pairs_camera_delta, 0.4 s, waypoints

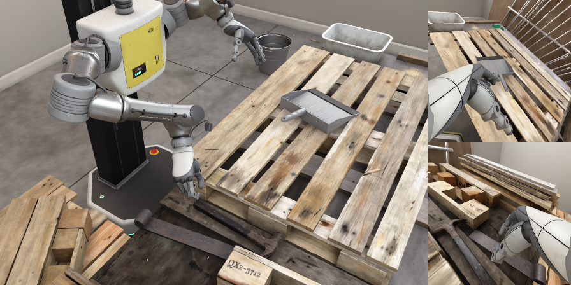R -44 151 1252, 36 77 53, -22 63 -75, 11, tips 17 32 122, 18 70 123, 7 47 80, -11 44 71. L 124 -298 1450, 16 98 -15, -81 4 -58, 104, tips 9 10 133, 25 -112 135, 7 -113 135, -11 -113 131. Camera 1095, 0 -77 -64

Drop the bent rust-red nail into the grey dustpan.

R: position x=-2 y=+126 z=-62 rotation rx=-0.4 ry=+7.0 rz=+4.6 thumb thumb_x=+0 thumb_y=+0 thumb_z=+0 index index_x=+0 index_y=+0 index_z=+0 middle middle_x=+0 middle_y=+0 middle_z=+0 ring ring_x=+0 ring_y=+0 ring_z=-1 | L: position x=+0 y=+0 z=+0
